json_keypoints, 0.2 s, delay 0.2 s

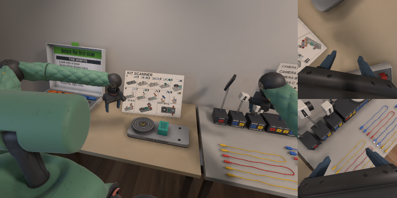R 653 -711 254, 32 -35 -88, -53 -84 14, 110. L 694 110 97, 12 14 -98, -79 61 -1, 67. Base. Camera -105 -267 679, 85 16 -50, 21 -98 6
{"right": {"points": [614.1, -669.1, 360.0, 687.1, -656.4, 245.3, 618.6, -765.4, 263.4]}, "left": {"points": [679.6, 93.1, 214.6, 659.3, 136.8, 96.3, 728.1, 83.6, 96.9]}, "base": [0.0, 0.0, 0.000]}

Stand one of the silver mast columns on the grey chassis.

{"right": {"points": [614.3, -668.5, 360.3, 687.2, -655.9, 245.7, 618.7, -764.9, 263.8]}, "left": {"points": [713.3, 180.0, 206.4, 690.3, 229.5, 91.0, 768.0, 190.7, 91.5]}, "base": [0.0, -0.1, 0.000]}
